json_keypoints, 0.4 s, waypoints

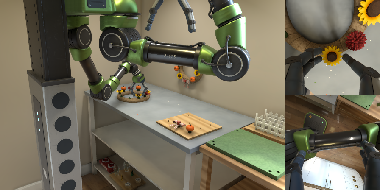R 173 -374 1350, -1 1 -100, 48 -88 -1, 126, tips 0 -75 146, 12 74 147, -12 74 147. L 589 409 857, 0 0 -100, 83 -56 0, 47, tips 0 32 145, 12 -32 146, -12 -32 146. Base. Camera -362 -985 1371, 55 78 -30, 82 -58 1
{"right": {"points": [173.6, -375.4, 1470.4, 137.9, -310.1, 1351.2, 207.9, -438.3, 1349.7], "thumb": [0.0, -74.9, 145.6], "index": [11.5, 73.6, 146.7], "middle": [-11.5, 73.6, 146.7]}, "left": {"points": [589.3, 408.6, 977.2, 616.6, 389.9, 857.1, 561.6, 427.4, 857.2], "thumb": [0.0, 32.0, 145.4], "index": [11.5, -31.7, 146.1], "middle": [-11.5, -31.8, 146.2]}, "base": [0.0, 0.0, 0.000]}

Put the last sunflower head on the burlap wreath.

{"right": {"points": [173.5, -375.4, 1470.4, 137.8, -310.2, 1351.2, 207.8, -438.4, 1349.6]}, "left": {"points": [589.0, 408.5, 977.6, 619.3, 387.9, 857.6, 558.6, 429.4, 857.7], "thumb": [0.0, 36.1, 145.3], "index": [11.5, -35.7, 146.1], "middle": [-11.5, -35.8, 146.2]}, "base": [-0.1, 0.0, 0.000]}
